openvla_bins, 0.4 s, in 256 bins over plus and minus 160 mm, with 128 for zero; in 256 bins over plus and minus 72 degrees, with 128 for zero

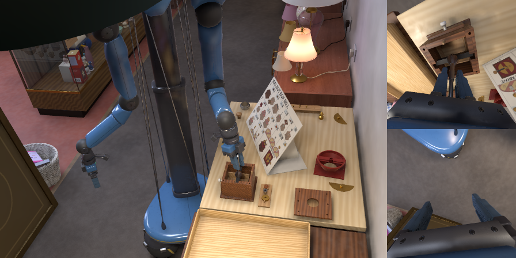R -507 259 2015, 10 78 61, 33 55 -76, 94. L 194 154 1671, 28 85 44, 69 -50 52, 22. Base. Camera 2111, -10 -78 -61

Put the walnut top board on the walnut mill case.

128 128 128 128 128 128 255 127 119 121 128 128 128 59 128 128 128
